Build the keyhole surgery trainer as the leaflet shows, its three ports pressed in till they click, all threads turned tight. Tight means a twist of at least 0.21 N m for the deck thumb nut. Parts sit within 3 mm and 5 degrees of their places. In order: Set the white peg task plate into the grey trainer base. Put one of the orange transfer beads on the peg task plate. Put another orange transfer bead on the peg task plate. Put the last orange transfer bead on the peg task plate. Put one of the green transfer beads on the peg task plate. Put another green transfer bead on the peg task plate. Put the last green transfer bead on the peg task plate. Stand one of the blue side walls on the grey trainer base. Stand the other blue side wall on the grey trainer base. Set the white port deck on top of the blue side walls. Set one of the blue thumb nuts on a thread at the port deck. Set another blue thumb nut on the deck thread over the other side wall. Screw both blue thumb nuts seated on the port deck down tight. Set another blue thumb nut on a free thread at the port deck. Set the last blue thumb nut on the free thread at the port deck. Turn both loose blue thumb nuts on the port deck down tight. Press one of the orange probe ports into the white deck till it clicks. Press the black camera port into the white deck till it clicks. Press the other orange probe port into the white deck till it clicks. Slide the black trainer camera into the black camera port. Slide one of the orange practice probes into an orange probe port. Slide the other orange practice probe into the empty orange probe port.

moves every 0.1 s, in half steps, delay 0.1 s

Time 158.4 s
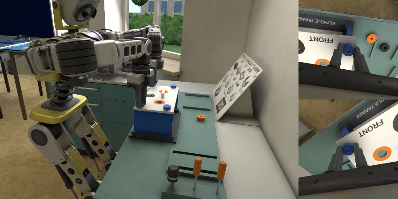C522 R490586441500600500564500577025e455527378 L502586501500600500534500594025e500533573

R502500500500526500500
hold
hold
L500500500502532500500
L498500500502562500500e501500498
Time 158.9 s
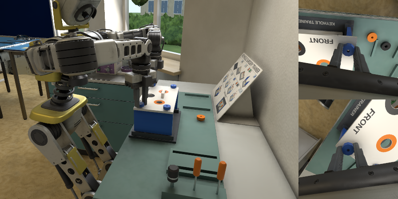C522 R490586441500600500576500565025e455526378 L502586501500600500537500593025e501533573

L500500502500574500500
L500500502500572502500
L500500502500548502500
hold
L500500500500506500500
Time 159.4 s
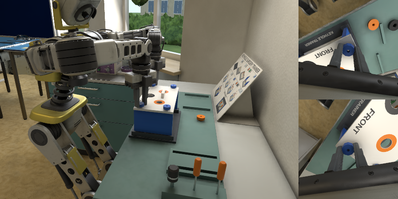C522 R490586441500600500576500565025e455526378 L502586501500600500577500563025e501534573

hold
R502500500500502500511 L500500500500504500511
hold
hold
hold
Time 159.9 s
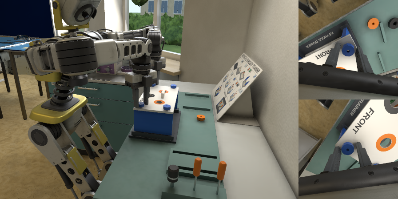C522 R490586441500600500577500564036e455526378 L502586501500600500579500561036e501534573

R498498500500500500508 L500496500500500500516
R500478498500496500500 L502480500500498500500
R504458489500488500500 L510460498500492500500
R510454471500468500500 L531452491500474500500e501468485
R515464451500446500500e471492480 L553456479500454500500
